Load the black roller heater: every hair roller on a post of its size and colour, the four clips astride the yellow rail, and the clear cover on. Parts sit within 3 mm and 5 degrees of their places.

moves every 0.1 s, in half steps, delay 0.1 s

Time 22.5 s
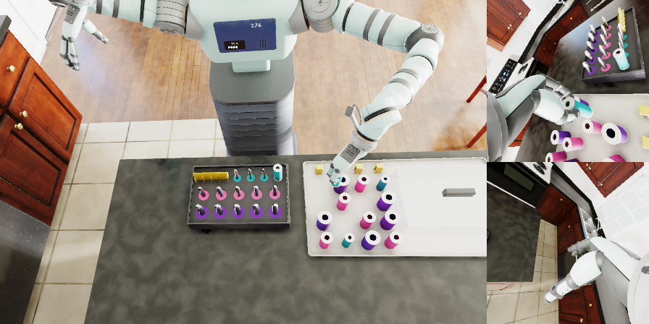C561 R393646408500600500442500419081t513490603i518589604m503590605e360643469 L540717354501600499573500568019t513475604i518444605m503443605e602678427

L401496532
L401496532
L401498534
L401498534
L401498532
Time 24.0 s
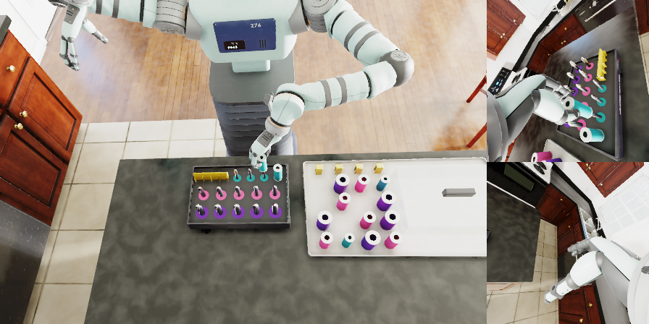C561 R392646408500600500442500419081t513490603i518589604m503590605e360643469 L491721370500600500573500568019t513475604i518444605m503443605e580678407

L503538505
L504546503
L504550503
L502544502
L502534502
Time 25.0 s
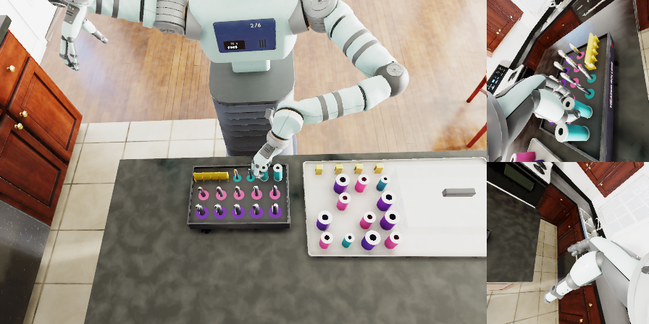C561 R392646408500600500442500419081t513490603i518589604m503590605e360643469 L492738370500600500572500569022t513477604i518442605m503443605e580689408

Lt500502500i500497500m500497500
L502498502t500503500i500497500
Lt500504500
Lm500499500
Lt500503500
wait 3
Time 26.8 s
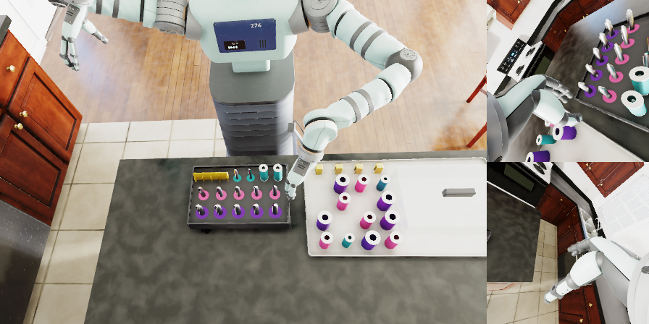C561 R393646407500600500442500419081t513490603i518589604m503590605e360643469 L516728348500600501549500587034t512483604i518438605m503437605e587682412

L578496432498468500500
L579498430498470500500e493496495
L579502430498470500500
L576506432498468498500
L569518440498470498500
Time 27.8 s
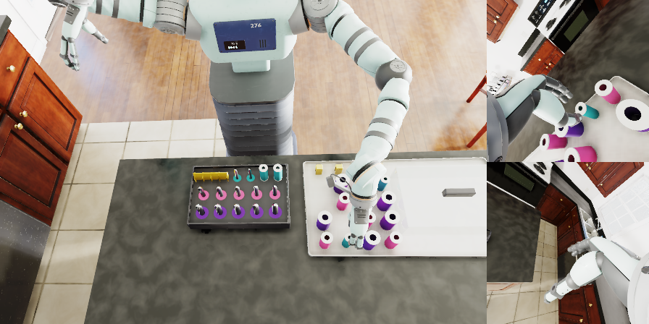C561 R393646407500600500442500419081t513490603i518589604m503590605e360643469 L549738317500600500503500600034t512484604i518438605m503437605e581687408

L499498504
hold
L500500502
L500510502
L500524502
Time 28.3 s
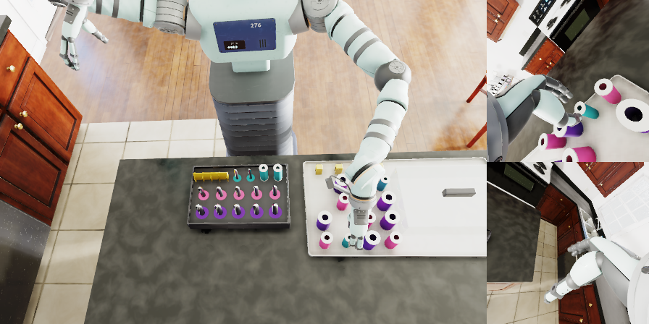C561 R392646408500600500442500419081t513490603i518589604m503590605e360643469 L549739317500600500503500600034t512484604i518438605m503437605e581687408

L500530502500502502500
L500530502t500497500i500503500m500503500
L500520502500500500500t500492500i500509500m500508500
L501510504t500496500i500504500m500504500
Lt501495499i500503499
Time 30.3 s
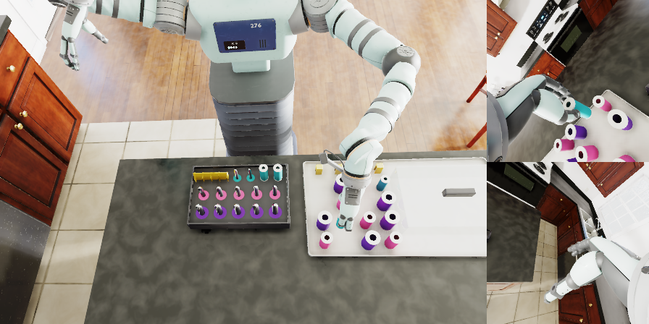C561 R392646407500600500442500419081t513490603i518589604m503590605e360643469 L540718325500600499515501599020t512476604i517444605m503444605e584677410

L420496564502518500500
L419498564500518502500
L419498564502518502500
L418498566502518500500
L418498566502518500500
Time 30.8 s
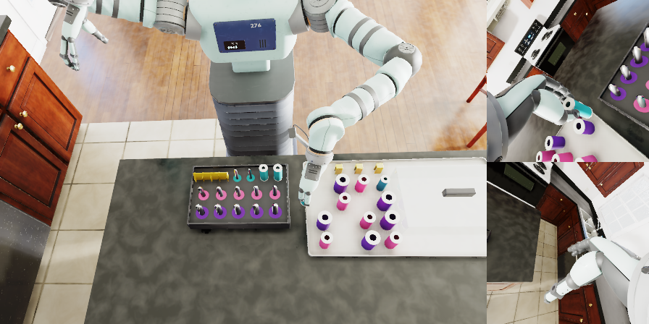C561 R392646407500600500442500419081t513490603i518589604m503590605e360643469 L517717342500600500532500595019t512476604i518444605m503444605e584676410

L419498564502518500500
L419496564500520500500
L419498564500520502500
L420498564502518502500
L422498564502518500500
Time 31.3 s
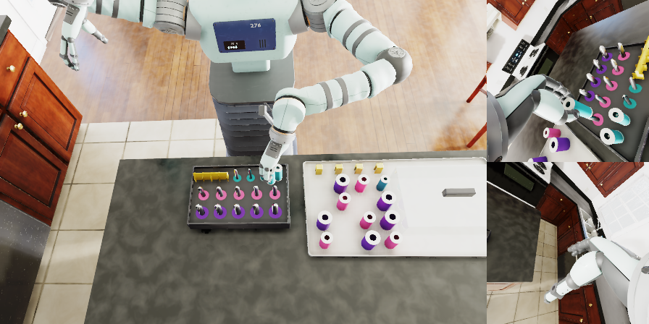C561 R392647407500600500442500419081t513490603i518589604m503590605e360643469 L495717359500600500548500588019t512476604i518444605m503444605e577675406

L432504554500514500500
L451514539500510500500
L474514524
L492506511t503488497i499508498
L501500504500502502500
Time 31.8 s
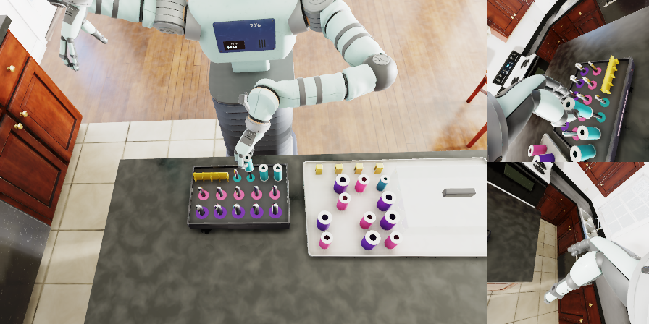C561 R392647407500600500442500419081t513490603i518589604m503590605e360643469 L480720370501600500556499583019t512476604i518444605m503444605e568675402

hold
hold
L502506502
L503520505
L503534505
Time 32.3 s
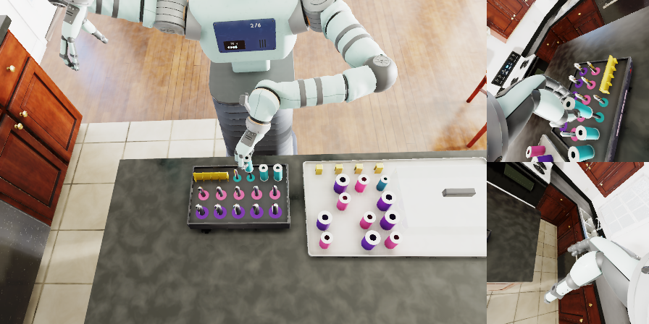C561 R392646408500600500442500419081t513490603i518589604m503590605e360643469 L480722371500600500557500582019t513476604i518444605m503444605e568676402

L504542503
L504546503
L504546503
L502538502t500488497i500509498
L502528502t500491497i500507498m500503499
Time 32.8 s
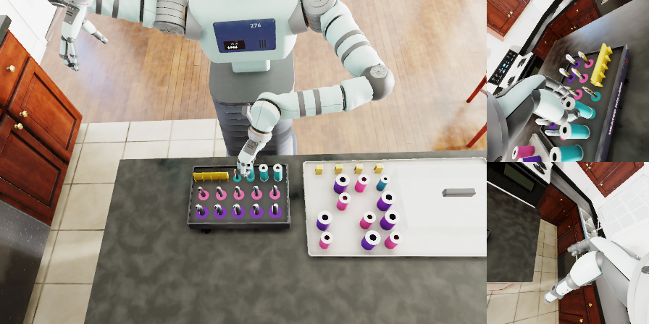C561 R392647407500600500442500419081t513490603i518589604m503590605e360643469 L481734371500600500557500582019t513476604i518444605m503444605e568684402

L502514502t500497499i500502499m500501499
Lt501500500i500499500m500499500
Lt501501500i500498500
Lt501502500i500498500m500498500
Lt501502500i499498500m500497500
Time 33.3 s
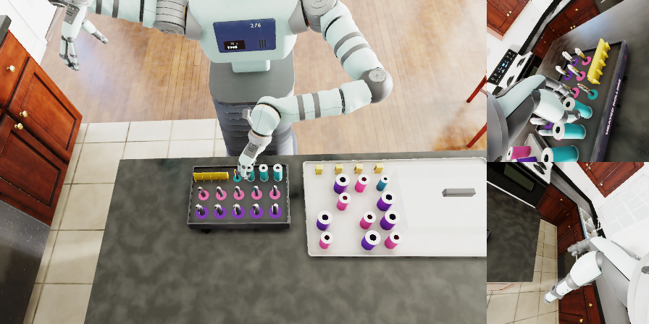C561 R392646408500600500442500419081t513490603i518589604m503590605e360643469 L481737371500600500557500582023t513478604i518442605m503443605e568687402

Lt500503500i499497500m500496500
Lt500504500
Li500498500
hold
hold
Lt500501500
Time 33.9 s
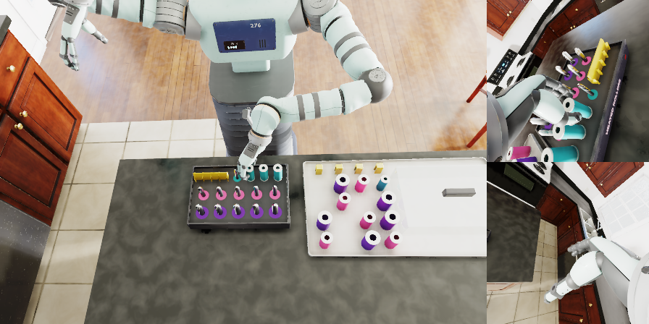C561 R392647407500600500442500419081t513490603i518589604m503590605e360643469 L481737371500600500557500582031t513483604i517439605m503438605e568687402

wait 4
L504498503
hold
hold
hold
L504472503
L508448501t500501500i500499500m501499500
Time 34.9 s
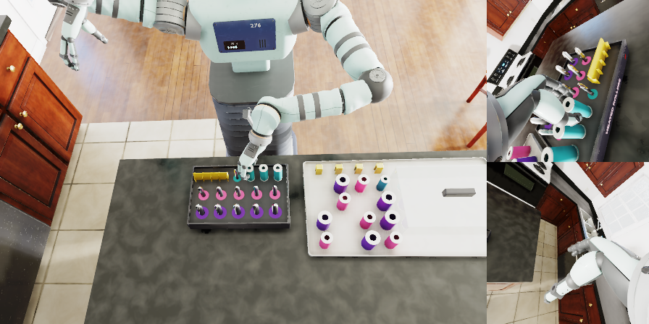C561 R392647407500600500442500419081t513490603i518589604m503590605e360643469 L481737371500600500557500582032t513483604i517439605m503438605e568687402

L530450501
L559464498500502500500
L584480494500504500500
L601494492500506500500
L607498493502506500500
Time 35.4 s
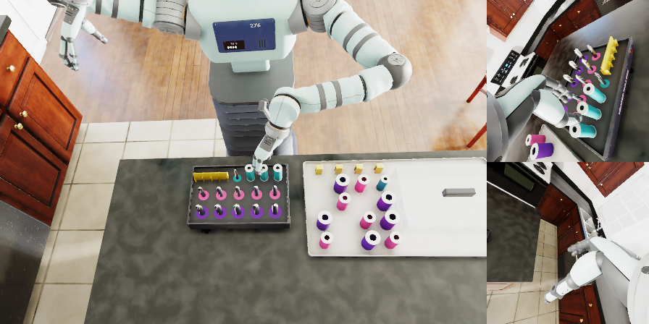C561 R392647408500600500442500419081t513490603i518589604m503590605e360643469 L496728369500600500559500581033t513483604i517438605m504437605e579681407

L607498493502506500500
L607498493500506498500
L605498493500506498500
L605496493500506500500
L605496491500506500500
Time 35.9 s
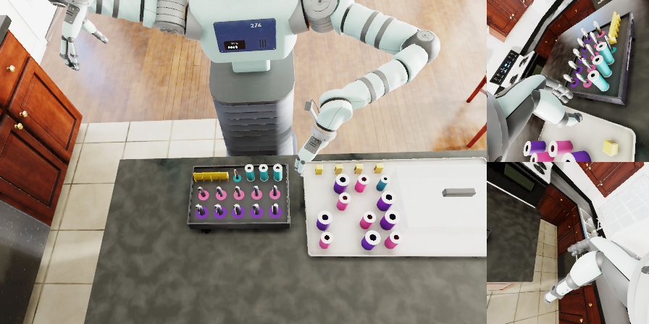C561 R392646408500600500442500419081t513490603i518589604m503590605e360643469 L525728367500600500564500577033t513483604i517438605m504437605e600679424

L605498491500506500500
L607498493500506498500
L605498493498506498500
L605500491500508500500
L605502491500508500500e513490533
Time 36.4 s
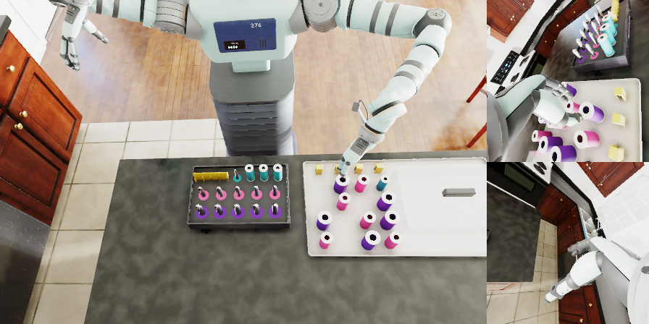C561 R393646408500600500442500419081t513490603i518589604m503590605e360643469 L555728364499600500568500573033t513483604i517438605m504437605e610676440

L603508493500506498500e510496524
L592518495500506498500e506508513
L578530495498506498500
L551536496
L526538500500502498500
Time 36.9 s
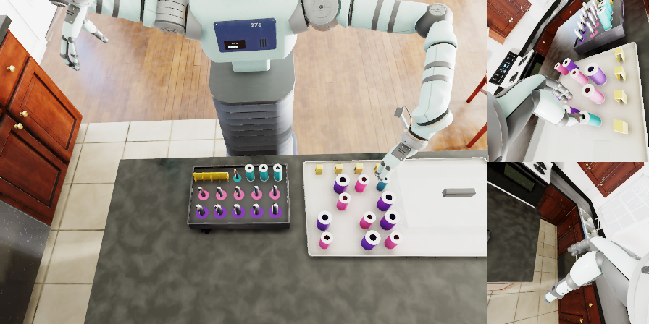C561 R393646408500600500442500419081t513490603i518589604m503590605e360643469 L580734361500600500572500569033t513483604i517438605m504437605e613677446

L510524502
hold
hold
L497496504
L497498504
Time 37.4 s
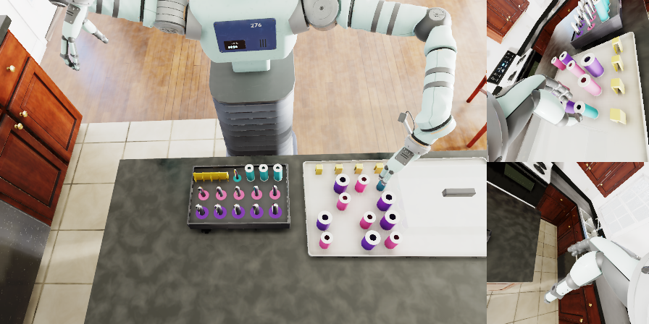C561 R393646408500600500442500419081t513490603i518589604m503590605e360643469 L582738361500600500573500569033t513483604i517438605m504437605e613680445

L496510501
L494524499
L496530499
L500528502t500498500i500502500m500502500
L500520502t500492500i500508500m500508500
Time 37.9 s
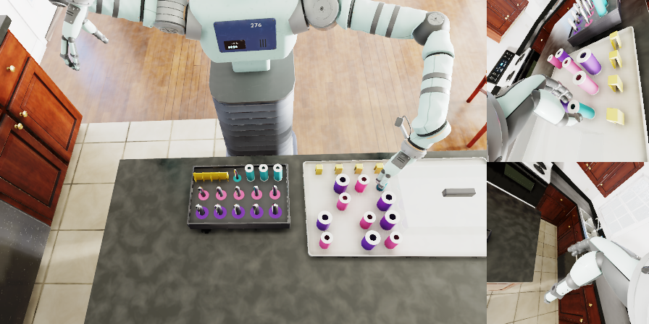C561 R393646407500600500442500419081t513490603i518589604m503590605e360643469 L582744361500600500573500569033t513483604i517438605m504437605e612682444

L500510502t500496500i500504500m500504500
Lt500495500i500503500m500501500
Lt501491498i500505498m500502499
hold
Lt500494499i500504499m500502500
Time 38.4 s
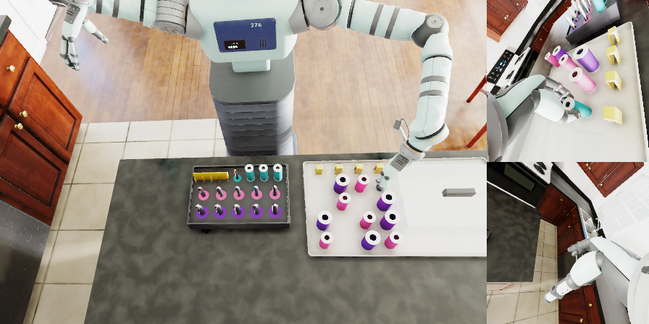C561 R393646408500600500442500419081t513490603i518589604m503590605e360643469 L582747361500600500573500569021t513476604i517443605m504443605e612684444

Lt500494499i500505499
Lt500493498
L497496504i500506499m500503499
L495496503
hold
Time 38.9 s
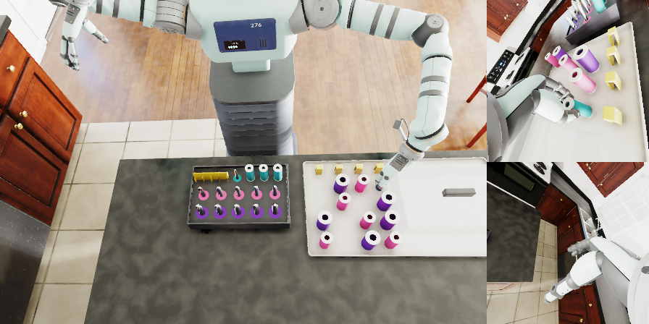C561 R393646407500600500442500419081t513490603i518589604m503590605e360643469 L581747361500600500573500569020t513476604i518444605m504443605e612684444

hold
hold
L500466502
L500432502
L498412502
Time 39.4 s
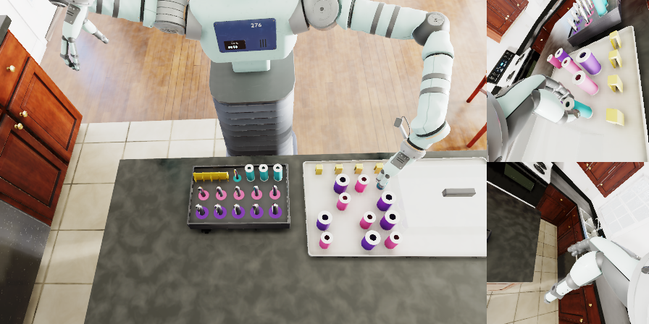C561 R393646407500600500442500419081t513490603i518589604m503590605e360643469 L581742361500600500573500569020t513476604i518444605m504443605e612682444

L495402503
L483410503
L465428504
L440450506t501492498
L419468509t501490498i499507498m500503499
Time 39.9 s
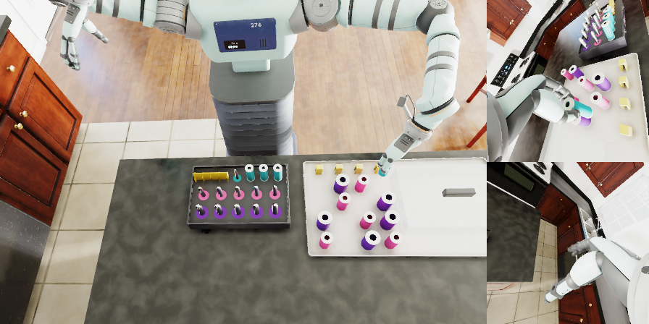C561 R393646408500600500442500419081t513490603i518589604m503590605e360643469 L576720361501600500573500569020t513476604i518444605m504443605e612674446

L407482509t501492498i499506498e489492478
L399492510t501490498i499507498e486494471
L395496511t502489497i500508498
L395498511t502488497m500504499
L397496511
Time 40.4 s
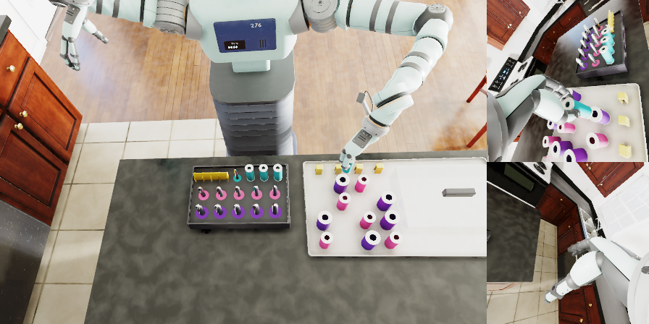C561 R393646407500600500442500419081t513490603i518589604m503590605e360643469 L549717364501600500573499569019t513476604i518444605m504444605e609672439

L397496511t501488497
L397498511i499509498
L397498511
L397496511
L399496512t500490497i500507498m500503499
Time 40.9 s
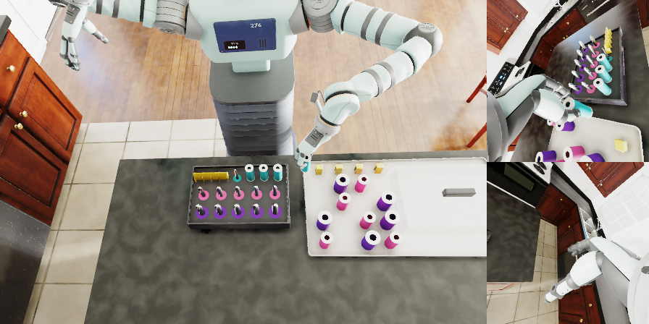C561 R393646407500600500442500419081t513490603i518589604m503590605e360643469 L519717366501600500573499569019t513476604i517444605m503444605e599674424

L397498511t500492498i500506498m500502499
L397496511
L399496512
L399496512t500490497i500507498m500503499
L399498512t501488497i500508498m500504499
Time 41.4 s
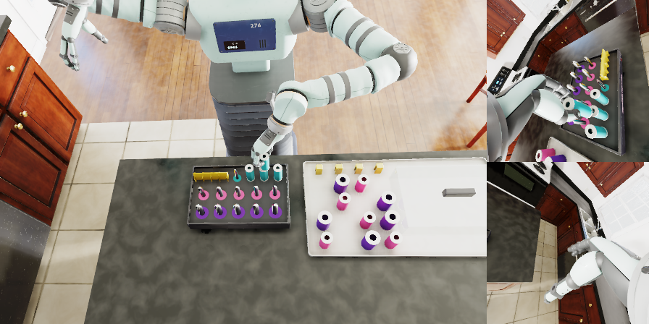C561 R392646407500600500442500419081t513490603i518589604m503590605e360643469 L490717369501600501573499569019t513476604i518444605m503444605e580674408

L405500511
L425508510i499509498
L452516508
L479510505
Lt501492498i500506498m501503499
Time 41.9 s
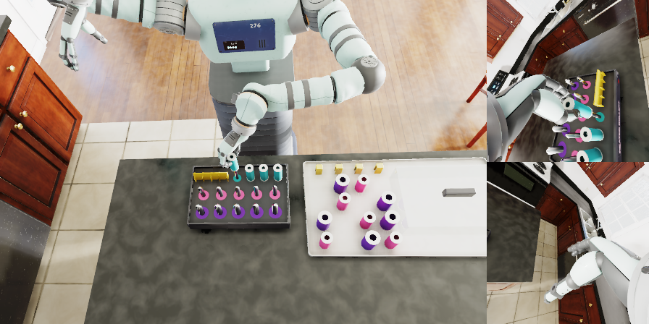C561 R392647407500600500442500419081t513490603i518589604m503590605e360643469 L469720371501600500573499569019t513476604i518444605m503444605e560674400

L504498503
hold
Lt500491498i499506499
hold
hold
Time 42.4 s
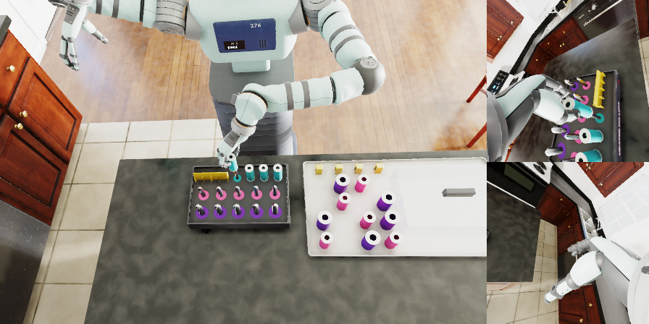C561 R392646408500600500442500419081t513490603i518589604m503590605e360643469 L469720371500600500573500569020t513476604i518444605m504444605e560675400

L506498501
hold
hold
L502496502
hold
L502502502
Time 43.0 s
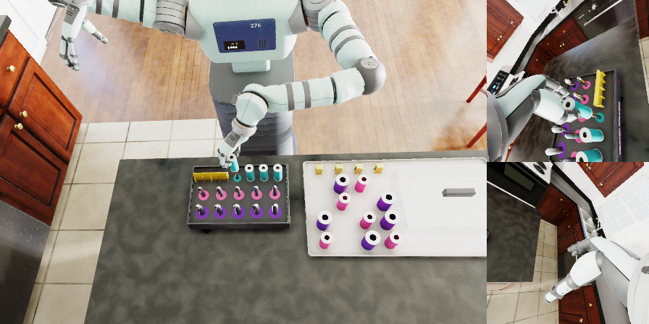C561 R392646407500600500442500419081t513490603i518589604m503590605e360643469 L470720371500600500573500569020t513476604i517444605m504444605e560675400

L504514503
L504526503
L504538503
L504546503
L504548503
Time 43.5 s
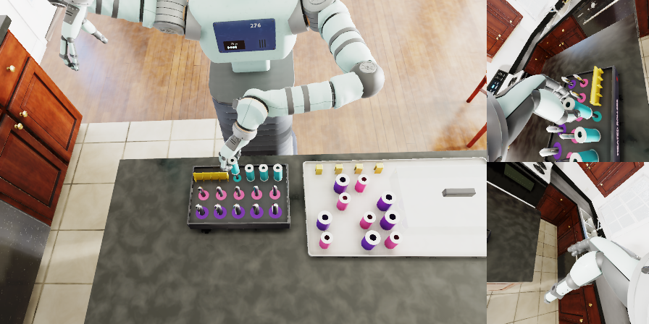C561 R392647407500600500442500419081t513490603i518589604m503590605e360643469 L470726371500600500573499569020t513476604i517444605m504444605e560679400

L502542500
L502534500
L504520503t500495499i500503499m500501500
L504506503t500499500i500501500m500501500
L502500502t500501500i500499500m500499500
